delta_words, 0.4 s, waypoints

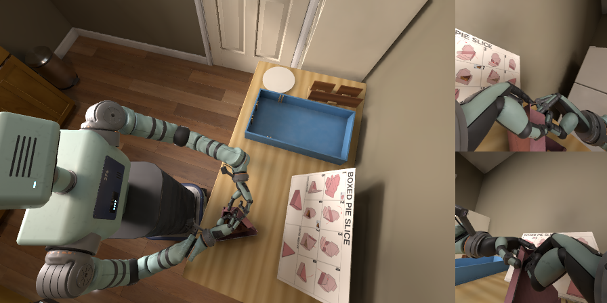R -24 833 54, 53 41 74, 75 -64 -19, 0, tips 18 37 68, 14 40 105, 5 37 62. L -22 821 53, -48 34 -81, -81 19 56, 28, tips 12 -10 105, 13 -66 105, 5 -37 57. Base. Camera 971, -6 94 34, 100 6 0

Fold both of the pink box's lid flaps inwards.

R right 1 down 1 away 1 tipaway 0t501501501i499502501m500500500 L left 1 down 2 near 2 tipaway 0 close 22t501491499i501509499m500499498 B500500500
